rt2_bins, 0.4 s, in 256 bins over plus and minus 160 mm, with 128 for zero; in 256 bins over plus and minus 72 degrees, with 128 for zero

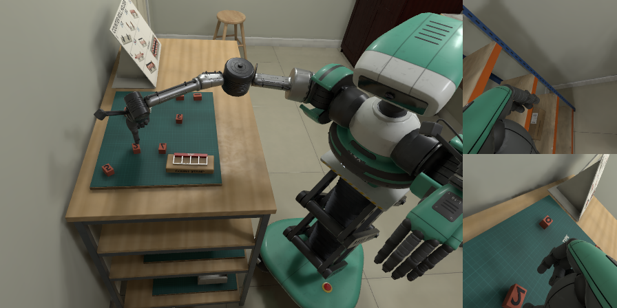R 603 -540 80, 0 -1 -100, -30 -95 0, 29, tips 15 16 125, 15 77 126, 6 44 75, -10 40 66, -22 39 59. L 425 249 331, 0 0 -100, -100 0 0, 96, tips 15 12 123, 21 -106 124, 4 -106 125, -13 -107 122, -28 -104 102. Base. Camera 869 266 816, -47 -53 -71, -80 60 8

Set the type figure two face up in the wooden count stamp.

0 134 134 107 128 128 130 189 128 131 128 128 125 128 128 128 128 128 128 128 128 128 128 128 128 128 128 128 128 0 128 128 128 128 128 128 128 128 128 128 128 128 128 128 128 128 128 128
